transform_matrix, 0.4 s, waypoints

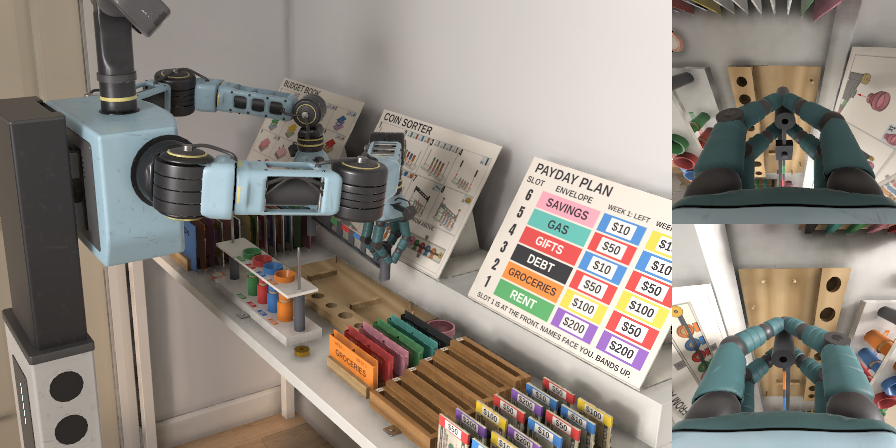R 548 -98 140, 1 -1 -100, -100 0 -1, 0, tips 19 -6 130, 19 7 130, -19 9 131, -19 -8 131. L 548 203 160, 2 0 -100, 100 0 2, 0, tips 19 5 131, 19 -8 131, -19 -8 131, -19 9 131. Base. Camera -395 -1441 788, 49 80 -34, 85 -52 0
right matrix: -0.001 -1.000 0.009 0.548 -1.000 0.001 -0.005 -0.098 0.005 -0.009 -1.000 0.140; gripper: 0.000; thumb: 0.019 -0.006 0.130; index: 0.019 0.007 0.130; middle: -0.019 0.009 0.131; ring: -0.019 -0.008 0.131
left matrix: -0.002 1.000 0.016 0.548 1.000 0.002 0.000 0.203 0.000 0.016 -1.000 0.160; gripper: 0.000; thumb: 0.019 0.005 0.131; index: 0.019 -0.008 0.131; middle: -0.019 -0.008 0.131; ring: -0.019 0.009 0.131
base: 0.000 0.000 0.000

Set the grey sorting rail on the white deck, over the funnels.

right matrix: 0.008 -1.000 0.000 0.407 -1.000 -0.008 -0.006 -0.092 0.006 0.000 -1.000 0.263; gripper: 0.001; thumb: 0.019 -0.005 0.129; index: 0.019 0.003 0.129; middle: -0.019 0.005 0.129; ring: -0.019 -0.003 0.129
left matrix: -0.002 1.000 0.003 0.405 1.000 0.002 -0.001 0.209 -0.001 0.003 -1.000 0.282; thumb: 0.019 0.003 0.130; index: 0.019 -0.005 0.130; middle: -0.019 -0.002 0.129; ring: -0.019 0.004 0.129
